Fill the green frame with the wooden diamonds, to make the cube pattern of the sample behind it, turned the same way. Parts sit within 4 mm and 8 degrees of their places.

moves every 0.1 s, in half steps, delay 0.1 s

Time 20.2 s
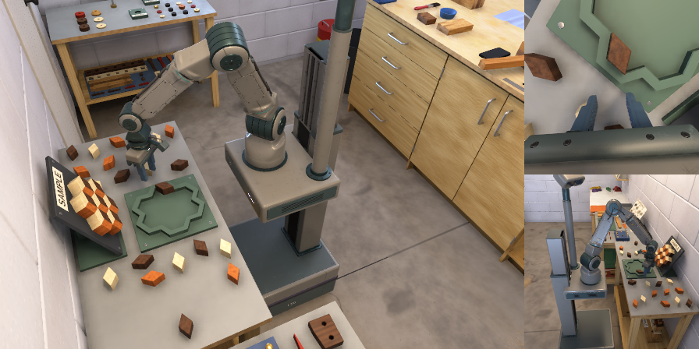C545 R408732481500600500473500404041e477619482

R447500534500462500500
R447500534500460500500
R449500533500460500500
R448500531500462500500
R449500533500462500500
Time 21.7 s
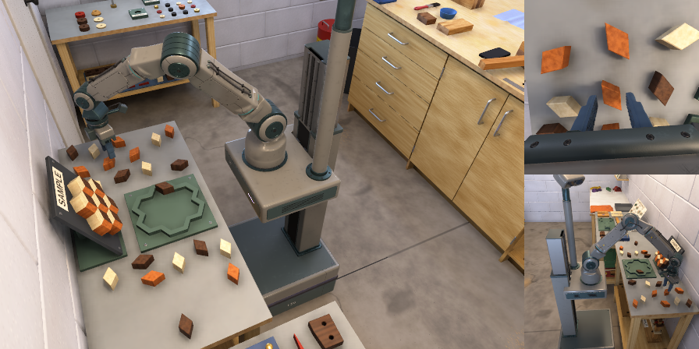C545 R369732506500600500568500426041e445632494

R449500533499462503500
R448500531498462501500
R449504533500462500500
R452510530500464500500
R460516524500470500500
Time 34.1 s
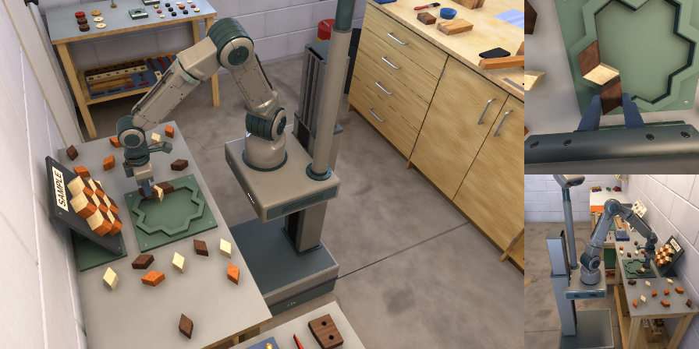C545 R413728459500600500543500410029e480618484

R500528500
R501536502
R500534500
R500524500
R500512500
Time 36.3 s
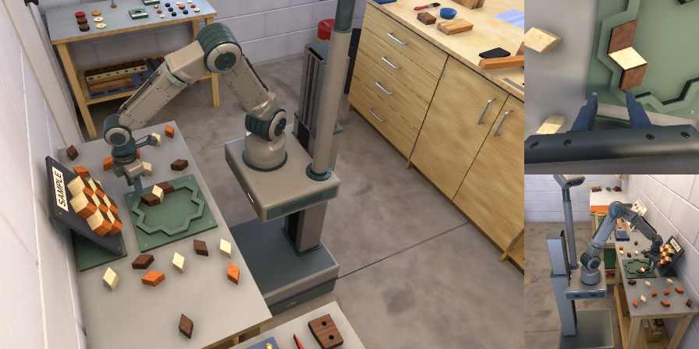C545 R403729462500600500570500429041e472621483

R458500514500462500500
R458500514500462500500
R460500513500460500500
R458500514500460500500
R458500514500462500500
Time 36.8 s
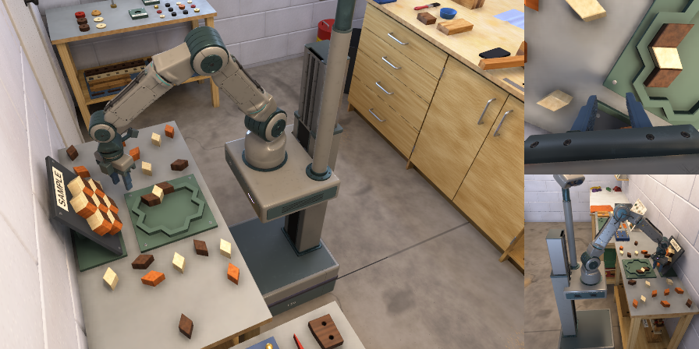C545 R392729466500600500590500456041e464624485

R458498514498462501500
R458500514498462501500
R459500516500460500500
R458500514500460500500
R458500514501462502500
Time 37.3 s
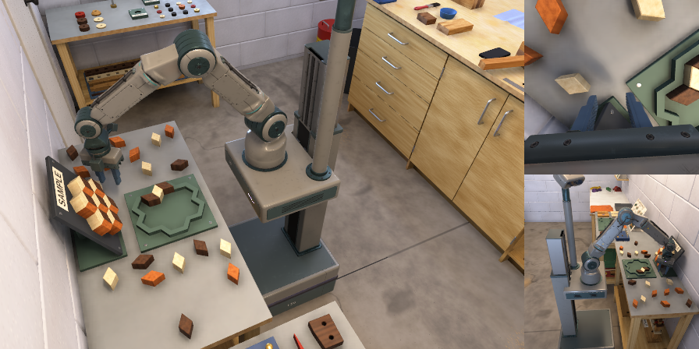C545 R382729469500600499599500489041e456627487

R458500514500462500500
R460504513500462500500
R460508513500462500500e469522505
R462514512500462500500
R469522509500464500500
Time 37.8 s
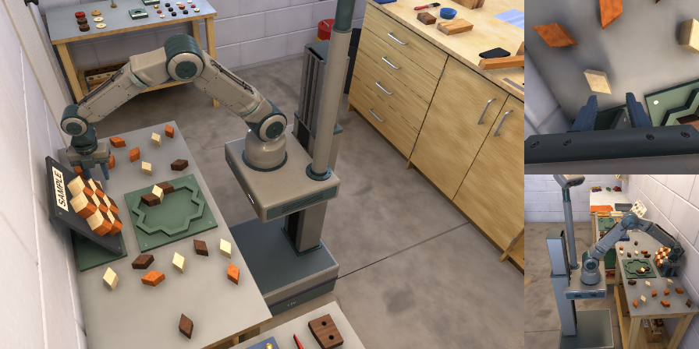C545 R371730473500600500597500523041e448632490

R477530508498470501500
R487520506499482503500
hold
R500500500
hold
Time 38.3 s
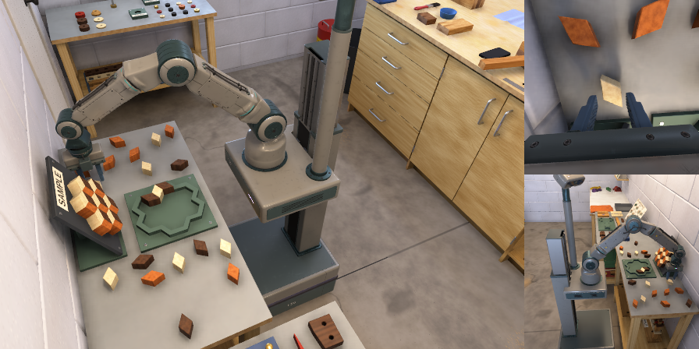C545 R366734474499600499590501543041e443636491

hold
R501516502
R501530502
R501530502
R500516500
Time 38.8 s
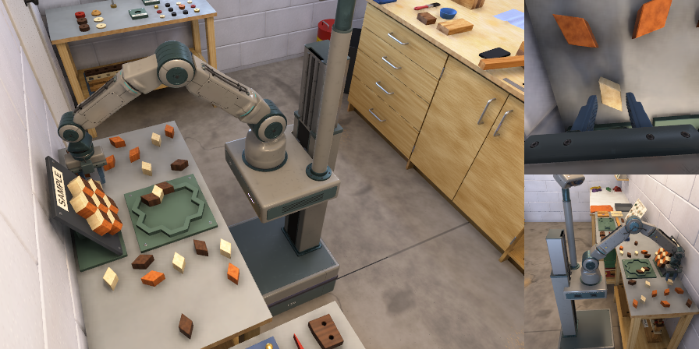C545 R366738474499600500590501543041e442637491

R500506500
hold
hold
R500500500500500500480
hold
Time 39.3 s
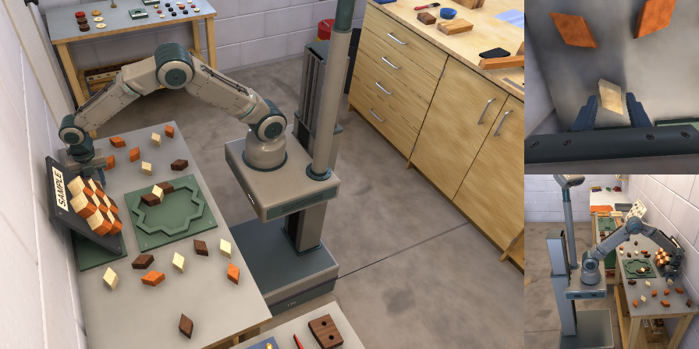C545 R366740474499600500590501543041e441638491

hold
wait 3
R500484500
R502466499
R511442495
R525432487
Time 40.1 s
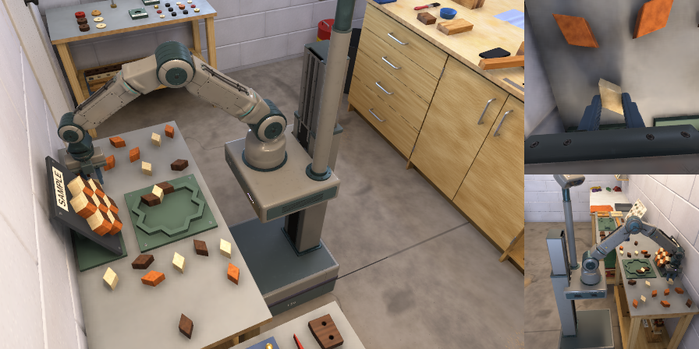C545 R366738474499600500590501543030e442636491

R552444473502510499500
R575470461501522497500
R588492456499530498500
R589498455500532500500e564466481
R591498454500530500500e564470481
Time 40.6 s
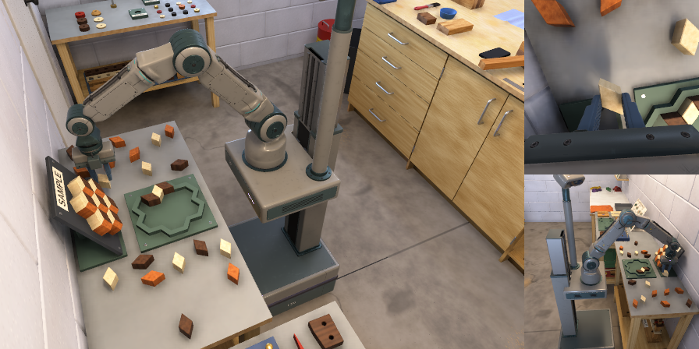C545 R378726468500600500594500534030e455627490

R590500452500530500500
R589500455500530500500
R586502456499530498500
R573506462499530498500
R552510473500528500500
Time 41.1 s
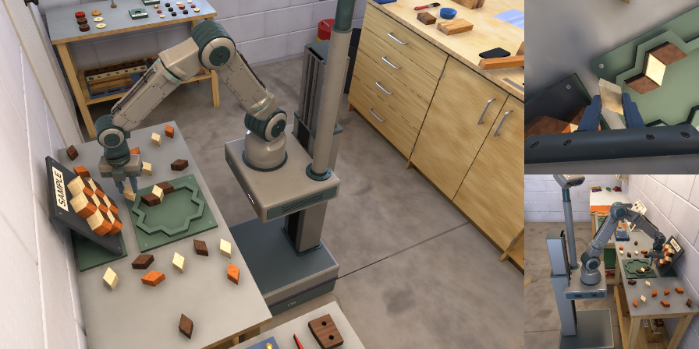C545 R403726456499600500600501505030e470620487

R528508488500518500500
hold
hold
R500500500
hold
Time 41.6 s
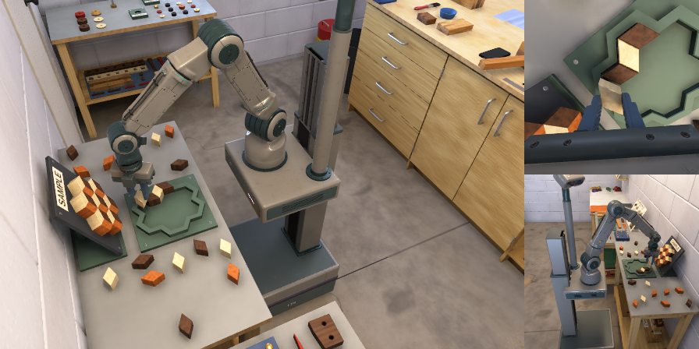C545 R410728452499600499600500491030e474619486

hold
R500504500
R500510500
R500522500
R500530500
R500534500
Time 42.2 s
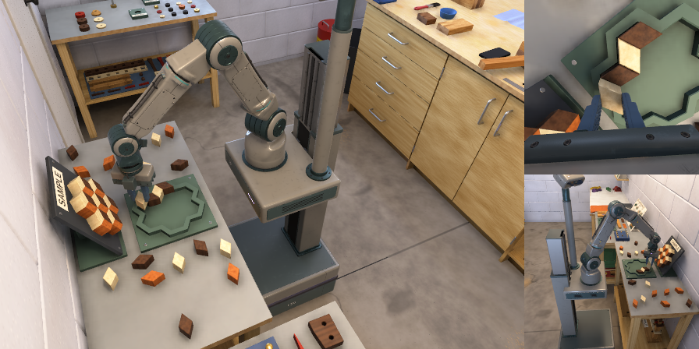C545 R410730452500600499600500492030e473620485

R500534500
R500524500
R500512500
hold
R500502500500500500510
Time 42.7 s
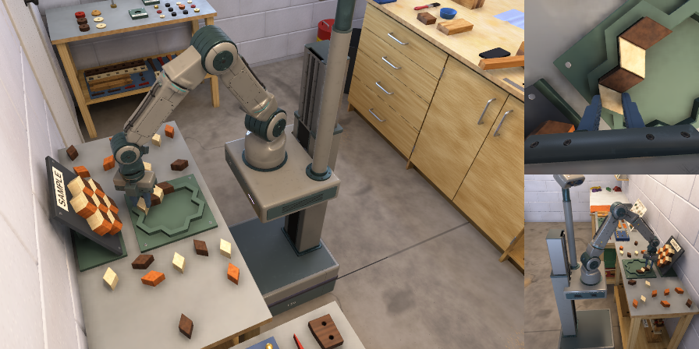C545 R410737452500600499600500492030e470622483

R500502500502500499508
hold
hold
hold
hold
R499482503
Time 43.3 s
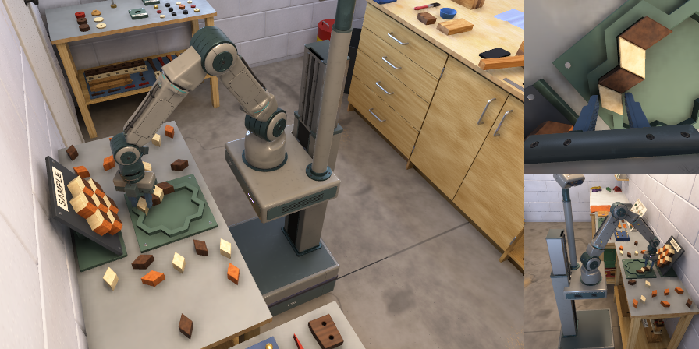C545 R410737452500600500600500492038e470622483

R495466504498502501504
R476458519494504501500
R453462538492506501500
R431474558491506500500
R420488567489506500500
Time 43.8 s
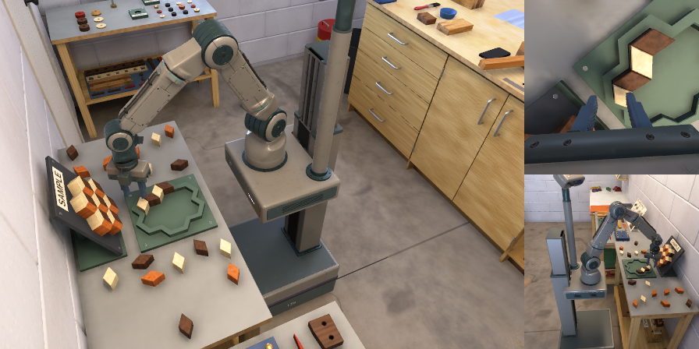C545 R404729457499600496599500489042e470620487

R415498570490506502500
R413502570490506502500e450518520
R415500570490506502500e448520520
R415500572490506502500e445524524
R415500572490506502500
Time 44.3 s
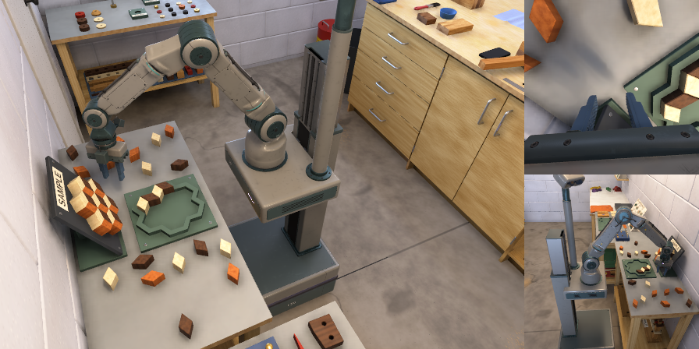C545 R384728473498599488599500484042e458623493

R415500572488506503500
R415500570488508503500
R413500570490508502500
R415500570490506502500
R415500570491506504500
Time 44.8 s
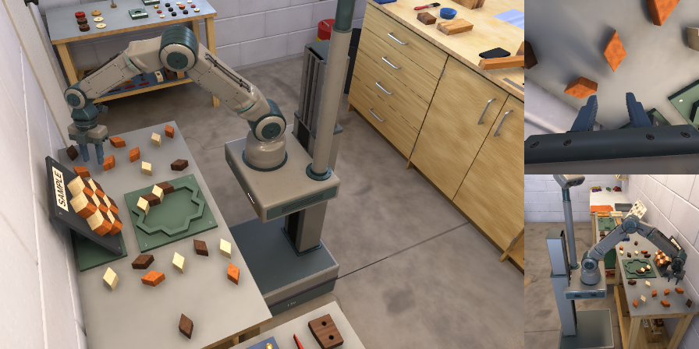C545 R360728492496598479598500478042e444631502

R414500572489506505500
R415500570489506505500
R415506570490506502500e439570546
R419512565490506502500e441576545
R438524549491508504500e456564539
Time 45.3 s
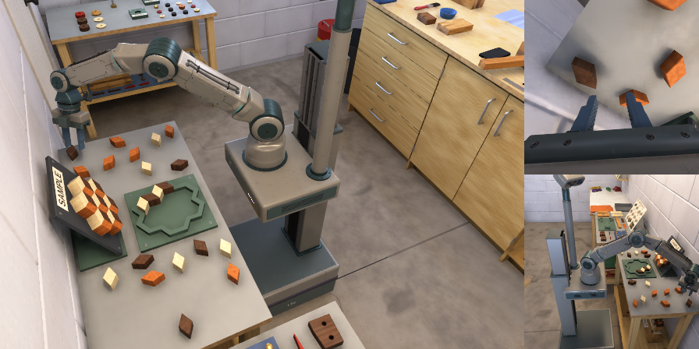C545 R341728509492595471596500474042e429646514

R463530529489508505500e474542531
R485522511
R494508502
hold
hold
hold
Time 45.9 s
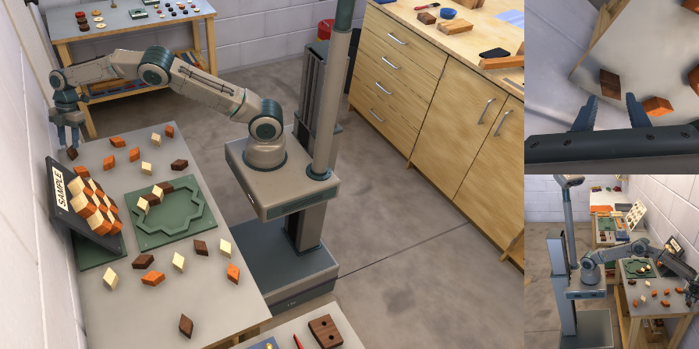C545 R332733516489593465595500469042e422656520

R500520500
R500536500
R500538500
R500520500
hold
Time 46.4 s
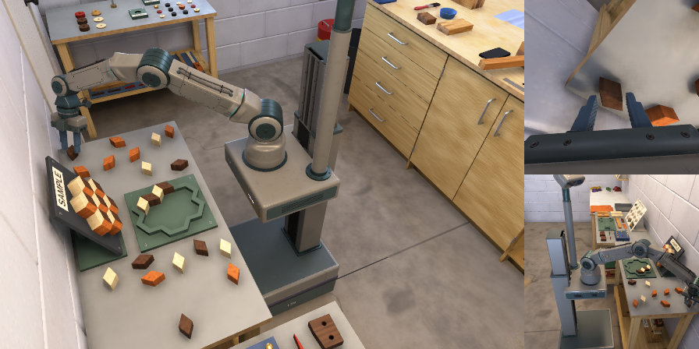C545 R332739516489593466595500470042e421658521

hold
hold
R500500500500500500480
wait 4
R500500500500500500490
hold
hold
R502484499
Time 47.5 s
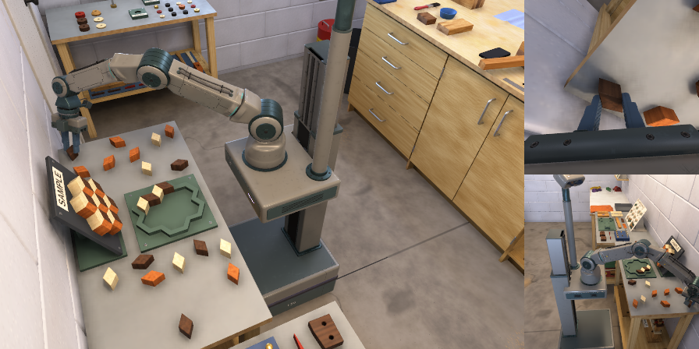C545 R332740516489593465595500470029e421658521

R506468498
R522450490500510500500
R541444480500524500500
R560450472500534500500
R571464467502536499500
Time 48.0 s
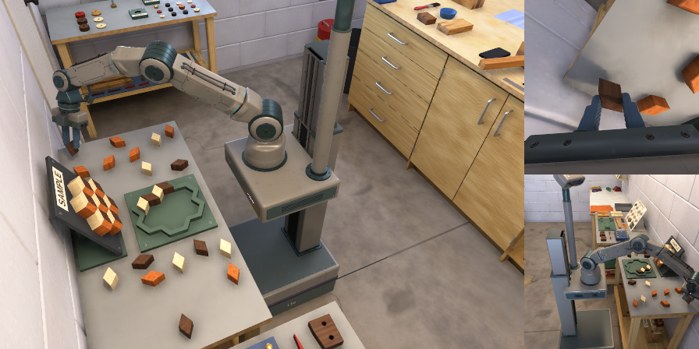C545 R336731514486593466593500462029e426649518

R575482467502538499500
R576488465500538500500
R579494466500540500500
R579498466499540498500
R579500466499540498500
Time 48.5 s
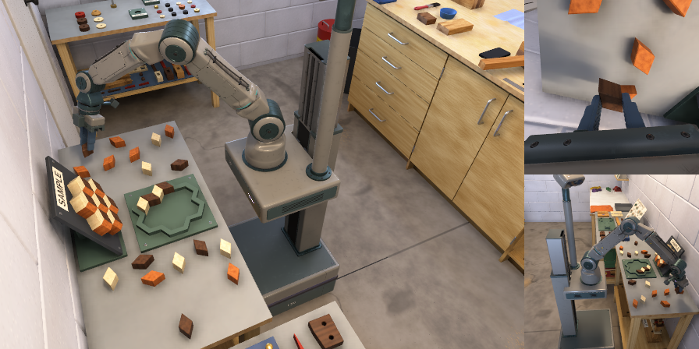C545 R352726506476593472578501437029e445629509

R579500466500538500500
R579500466502538499500
R579500466501538497500
R577500467499540498500
R580500468500540500500
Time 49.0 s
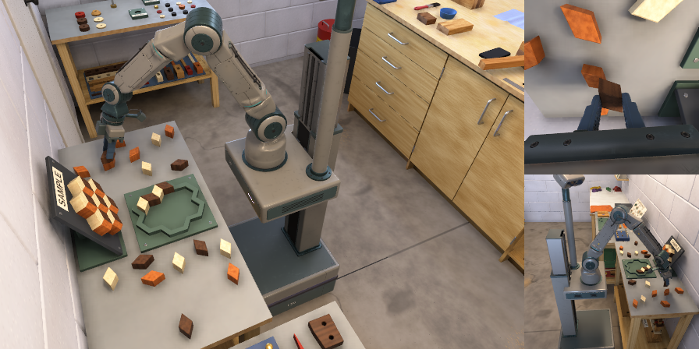C545 R372726498469593481551500414029e463619503

R580498468500540500500
R579500466500540500500e572482469
R577500467500540500500
R581500465500540500500
R581498465502540499500e565488489
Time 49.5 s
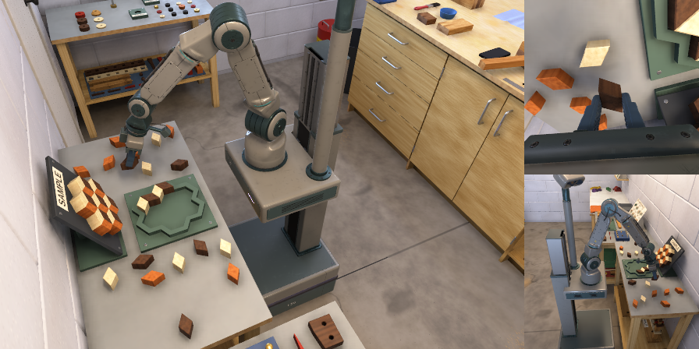C545 R392726490464593493519500402029e481613496

R581500465499540498500e560490498
R579500466499540498500e555492502
R581500465500540500500e554494503
R581498465500540500500
R583500466500540500500
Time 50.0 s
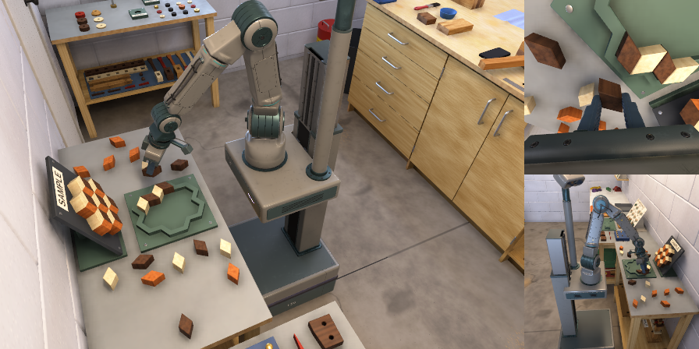C545 R413726481464593505485499401029e496611495

R583500466500540500500
R582502467500540500500
R568506471500536500500
R554512479499530498500
R529510487499520498500
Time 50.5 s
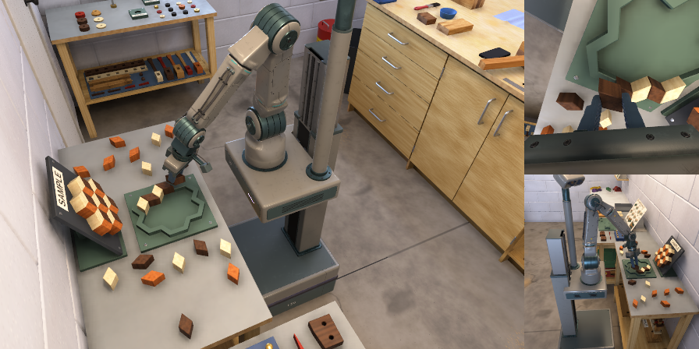C545 R434727472468593518450499413029e510612491

R511504495
hold
hold
R502504499
R502512499
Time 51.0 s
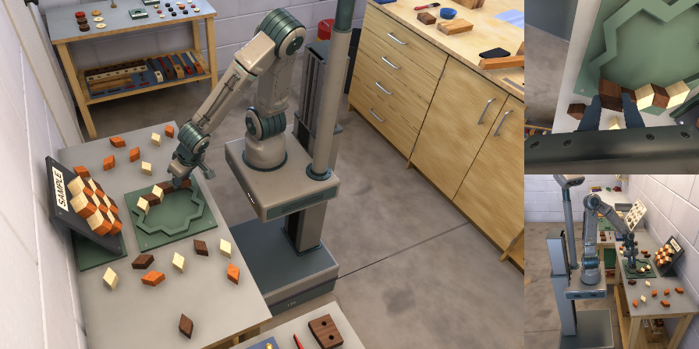C545 R438728471471593520442500418029e512613489

R500522500500498500500
R500530500500496500500
R500534500
R500534500
R500524500
